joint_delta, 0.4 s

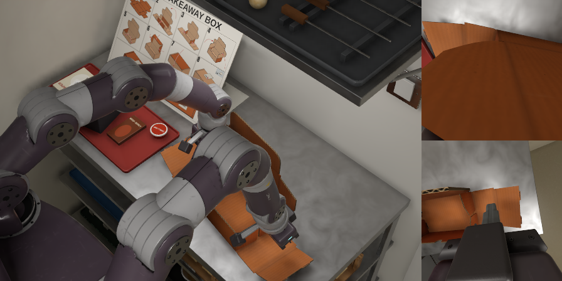R joints -2 34 32 95 -3 -1 14, 504 -176 80, 35 1 -94, -14 -99 -6, 0. L joints -10 56 22 57 0 51 1, 535 102 68, -10 1 -99, -17 -99 0, 0. Torso joints 807. Base. Camera -163 -623 1311, 46 47 -75, 71 -70 0

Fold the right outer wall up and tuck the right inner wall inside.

R598472592522505282404500 L497512501493502492502500 B500500500
